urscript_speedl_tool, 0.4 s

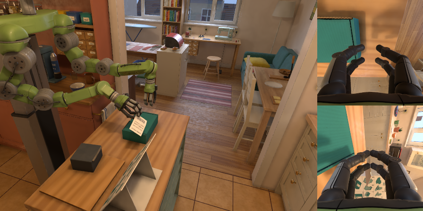R -96 625 954, 83 49 -28, 47 -87 -15, 0, tips 18 -6 146, 18 7 146, -18 7 146, -18 -7 146. L -36 684 1191, 2 100 0, 31 0 95, 26, tips 18 21 146, 18 -21 146, -18 -21 147, -18 21 146. Base. Camera 808, 2 51 86, 100 -3 0

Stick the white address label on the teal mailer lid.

speedl(in_tool([0.116, -0.012, 0.003, -0.05, 0.98, -0.55]), a=5) # right
rq_move(255) # right
set_thumb([0.000, 0.000, 0.000]) # right
set_index([0.000, 0.000, 0.000]) # right
set_middle([0.000, 0.000, 0.000]) # right
set_ring([0.000, 0.000, 0.000]) # right
speedl(in_tool([0.000, -0.001, 0.000, 0.00, 0.00, 0.00]), a=5) # left
rq_move(203) # left
set_thumb([0.000, 0.000, 0.000]) # left
set_index([0.000, 0.000, 0.000]) # left
set_middle([0.000, 0.000, 0.000]) # left
set_ring([0.000, 0.000, 0.000]) # left
set_base([0.000, 0.000, 0.000])
